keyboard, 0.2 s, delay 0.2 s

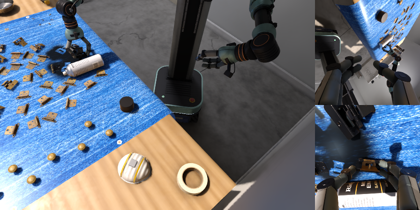R -374 784 898, 10 97 -21, 87 2 50, 52, tips 0 -35 145, 12 33 146, -12 35 147. L 208 561 633, -64 64 42, -75 -63 -20, 26, tips 0 22 146, 12 -21 147, -12 -21 147. Camera 1598, 4 81 59, 100 -5 0

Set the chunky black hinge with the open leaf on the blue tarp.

R> f3 s1 i1 x15 L> x1
